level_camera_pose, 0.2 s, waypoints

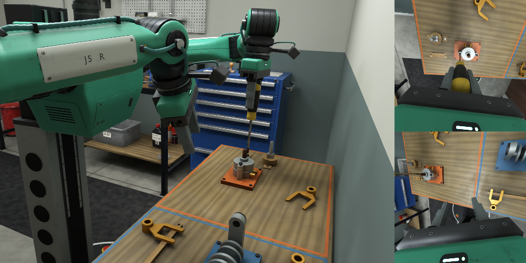R -4 205 570, 27 91 33, -15 38 -91, 52. L 160 182 806, -2 100 -1, -51 -2 -86, 29. Base. Camera 398, 1 32 95, 100 -4 0
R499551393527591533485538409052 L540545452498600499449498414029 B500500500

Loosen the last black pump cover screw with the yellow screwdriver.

R499551393526591533485538409052 L540548452498600500424498435000
